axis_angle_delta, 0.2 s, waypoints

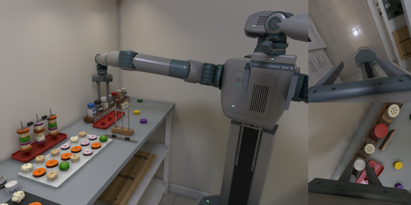R 249 -892 111, 1 0 -100, -62 78 0, 43. L 349 94 329, 0 0 -100, 0 -100 0, 128. Base. Camera 1161 207 563, -76 -56 -32, -60 80 2

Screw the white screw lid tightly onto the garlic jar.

right position: -0.1 0.0 -0.3; rotation: 0.00 0.00 -1.00 31.0; gripper: 3.7
left position: 0.0 0.0 0.0
base: 0.0 0.0 0.0
